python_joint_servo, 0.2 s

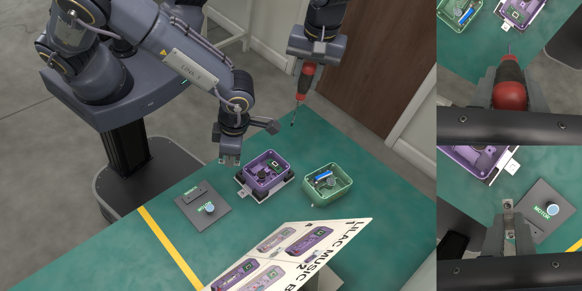R joints -10 45 8 97 -34 49 8, 477 -86 938, 0 0 -100, 55 -83 0, 11. L joints -17 38 5 72 -22 78 -42, 535 97 1110, 0 0 -100, -93 -36 0, 29. Torso joints 578. Base. Camera 769 -506 1624, -39 49 -78, 75 66 4
right.servo_j([-0.181, 0.792, 0.140, 1.695, -0.594, 0.852, 0.137])
right.gripper.move(0.011)
left.servo_j([-0.295, 0.667, 0.083, 1.260, -0.387, 1.361, -0.729])
left.gripper.move(0.029)
torso.move(0.578)
base.move(0.000, 0.000, 0.000)

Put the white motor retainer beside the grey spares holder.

right.servo_j([-0.178, 0.742, 0.010, 1.833, -0.555, 0.713, 0.436])
right.gripper.move(0.000)
left.servo_j([-0.296, 0.667, 0.083, 1.259, -0.388, 1.362, -0.729])
left.gripper.move(0.000)
